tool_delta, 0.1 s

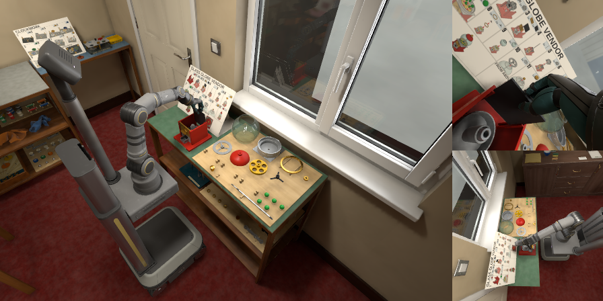R -156 947 1174, 13 99 -5, 70 -6 71, 0, tips 12 34 105, 20 46 105, 6 46 105. Base. Camera 1920, 0 74 68, 100 0 0

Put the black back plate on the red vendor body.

R506497546500500500500t500516493i498492496m499492496 B500500500
